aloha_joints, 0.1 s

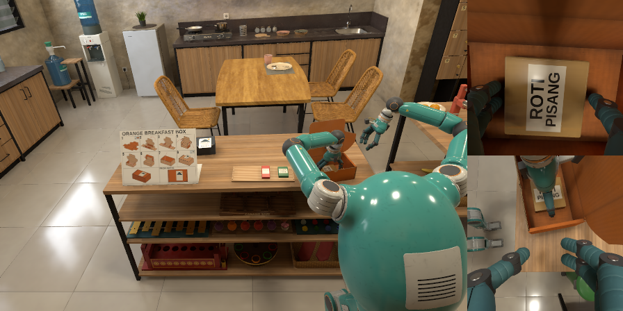R joints 110 75 -64 99 -69 81 -123, 540 -166 993, 10 36 -93, 99 -11 6, 40, tips 0 -29 146, 12 28 147, -12 28 147. L joints 116 35 -86 79 -94 77 -17, 581 -5 824, 17 0 -99, 4 -100 0, 114, tips 0 66 146, 12 -64 147, -12 -65 147. Torso joints 388. Base. Camera -697 617 1813, 84 -7 -54, -12 -99 -6
[2.017, 0.604, -1.494, 1.384, -1.645, 1.342, -0.295, 0.90, 0.000, 0.066, 0.146, 0.012, -0.064, 0.147, -0.012, -0.065, 0.147, 1.925, 1.313, -1.109, 1.726, -1.211, 1.405, -2.155, 0.32, 0.000, -0.029, 0.146, 0.012, 0.028, 0.147, -0.012, 0.028, 0.147, 0.388, 0.000, 0.000, 0.000]

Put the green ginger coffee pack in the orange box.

[2.093, 0.642, -1.447, 1.412, -1.582, 1.426, -0.293, 0.93, 0.000, 0.067, 0.146, 0.012, -0.066, 0.147, -0.012, -0.066, 0.147, 1.925, 1.314, -1.109, 1.728, -1.211, 1.405, -2.154, 0.32, 0.000, -0.029, 0.145, 0.012, 0.028, 0.147, -0.012, 0.029, 0.147, 0.388, 0.000, 0.000, 0.000]
